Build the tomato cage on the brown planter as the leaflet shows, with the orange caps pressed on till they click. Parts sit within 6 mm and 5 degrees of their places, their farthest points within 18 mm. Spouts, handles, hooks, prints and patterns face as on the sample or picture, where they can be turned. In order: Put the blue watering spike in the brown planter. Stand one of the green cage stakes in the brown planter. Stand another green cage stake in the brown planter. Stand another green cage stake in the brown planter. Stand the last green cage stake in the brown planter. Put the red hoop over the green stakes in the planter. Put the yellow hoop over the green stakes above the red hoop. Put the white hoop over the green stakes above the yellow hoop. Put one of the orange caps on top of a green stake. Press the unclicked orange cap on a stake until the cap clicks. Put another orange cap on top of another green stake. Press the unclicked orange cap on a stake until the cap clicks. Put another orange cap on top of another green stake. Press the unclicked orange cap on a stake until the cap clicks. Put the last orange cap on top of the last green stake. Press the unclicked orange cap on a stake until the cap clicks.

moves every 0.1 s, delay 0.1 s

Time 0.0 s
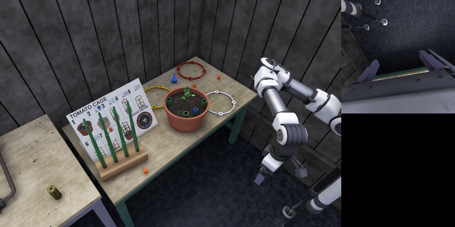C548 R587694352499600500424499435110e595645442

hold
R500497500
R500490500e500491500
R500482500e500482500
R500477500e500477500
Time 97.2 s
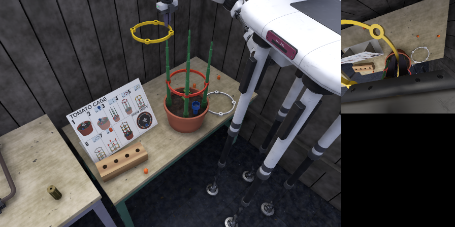C548 R493654560499600500579500561006e580622564

R529455470
R536466464500499499500
R541476460500499499500
R544487458500499500500e531492503
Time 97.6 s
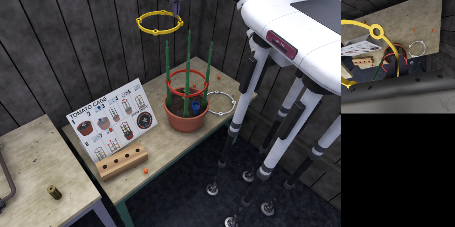C548 R506636547499600501578500563006e588611561

R545494456500499500500
R546499456
R545501456500499499500
R542501459
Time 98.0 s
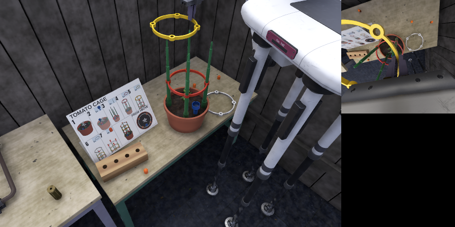C548 R525633528499600502577500564006e601608561

R537501464e519498499
R528501473499500500500
R518501482
R509501491
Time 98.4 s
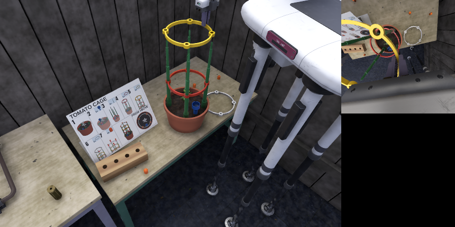C548 R539633515499600502576500564006e610606561

hold
R500500500500500500500
hold
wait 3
R497508502500498500500
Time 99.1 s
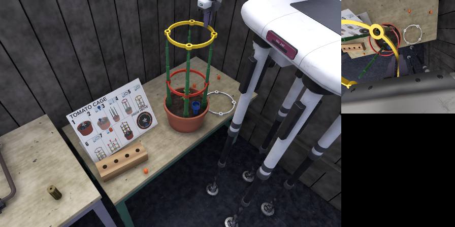C548 R540633513499600501577500564006e611606560

R494516503500496500500
R495517503
R497515502500498500500
R499513501
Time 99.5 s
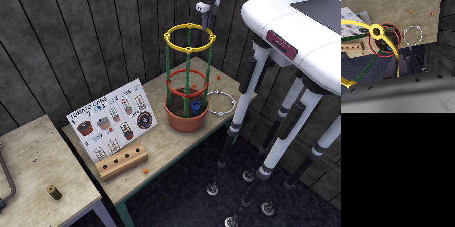C548 R538638514499600501574500567006e610608562

R500513500
R500515500
R500519500
R500525500e501512507
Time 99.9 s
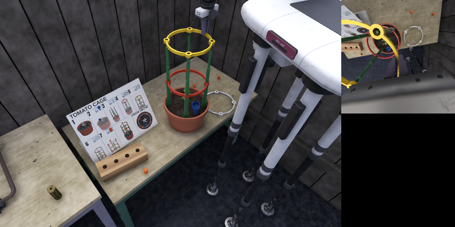C548 R538644514499600502573500568006e610610563

R501531500e501516509
R501537499
R502541499
R502541499
